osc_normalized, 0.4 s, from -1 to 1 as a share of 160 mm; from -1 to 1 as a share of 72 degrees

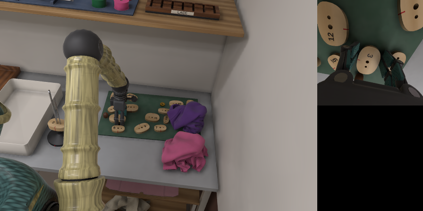R 789 -140 26, 0 0 -100, -100 -8 0, 65. Base. Camera -204 -416 1058, 74 6 -67, 15 -99 8

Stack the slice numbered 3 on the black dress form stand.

[0.002, -0.001, 0.010, 0.000, 0.000, 0.000, 0.13, 0.000, 0.000, 0.000]
